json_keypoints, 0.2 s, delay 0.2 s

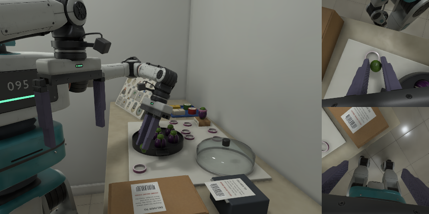R 302 41 257, 0 0 -100, 0 -100 0, 128. L 287 319 104, -15 -38 -91, -93 37 0, 27. Base. Camera 707 -259 455, -49 82 -28, 85 52 2
{"right": {"points": [301.9, 41.1, 377.2, 301.7, 115.1, 257.3, 301.8, -32.9, 257.2]}, "left": {"points": [304.8, 364.4, 213.8, 265.2, 328.0, 104.0, 309.0, 310.4, 104.2]}, "base": [0.0, 0.0, 0.000]}

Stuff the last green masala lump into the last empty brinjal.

{"right": {"points": [301.9, 40.9, 377.2, 301.9, 114.9, 257.2, 301.9, -33.1, 257.2]}, "left": {"points": [235.3, 458.5, 226.9, 205.7, 411.4, 118.2, 250.6, 405.5, 117.9]}, "base": [0.0, -0.1, 0.000]}
